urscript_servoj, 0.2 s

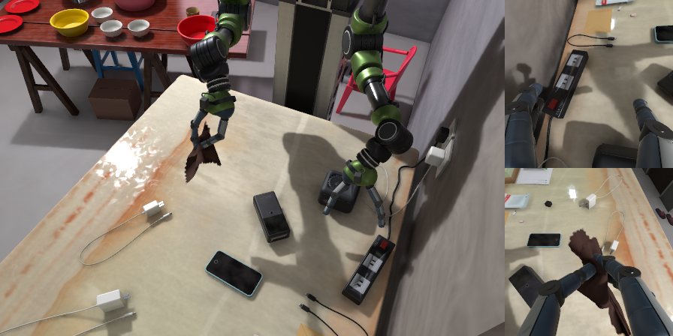R joints -16 -12 120 27 -65 89, 516 -88 1024, 65 -8 -76, -3 -100 8, 0, tips 0 2 142, 12 12 151, -12 21 144. L joints 31 -16 102 44 -75 34, 467 340 893, 66 21 -72, 4 -97 -24, 126, tips 0 75 145, 12 -74 147, -12 -74 147. Torso joints 759. Base. Camera 1058 303 1752, -57 -26 -78, -43 90 1
servoj([-0.2732, -0.2014, 2.0970, 0.4741, -1.1379, 1.5570]) # right
rq_move(255) # right
set_thumb([0.000, 0.002, 0.142]) # right
set_index([0.012, 0.012, 0.151]) # right
set_middle([-0.012, 0.021, 0.144]) # right
servoj([0.5421, -0.2729, 1.7818, 0.7742, -1.3064, 0.5849]) # left
rq_move(0) # left
set_thumb([0.000, 0.075, 0.145]) # left
set_index([0.012, -0.074, 0.147]) # left
set_middle([-0.012, -0.074, 0.147]) # left
set_torso([0.759])
set_base([0.000, 0.000, 0.0000])

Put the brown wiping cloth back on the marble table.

servoj([-0.0949, -0.2473, 2.1427, 0.4979, -1.2221, 1.4938]) # right
set_thumb([0.000, 0.024, 0.127]) # right
set_index([0.012, -0.023, 0.133]) # right
set_middle([-0.012, 0.014, 0.142]) # right
servoj([0.5411, -0.2731, 1.7822, 0.7729, -1.3056, 0.5859]) # left
set_base([0.000, 0.000, 0.0001])
